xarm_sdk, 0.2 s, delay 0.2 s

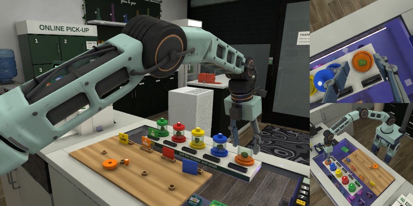R 764 -130 94, 29 -5 -96, -16 -99 0, 63. Base. Camera 53 -353 420, 72 65 -25, 67 -74 -1
arm.set_servo_cartesian([763.6, -130.1, 93.9, 179.7, -17.0, -9.4])
arm.set_gripper_position(391)
base.move(0.0, 0.0, 0.0)

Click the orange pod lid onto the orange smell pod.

arm.set_servo_cartesian([728.2, -90.6, 131.2, 179.8, -16.5, -9.3])
arm.set_gripper_position(415)
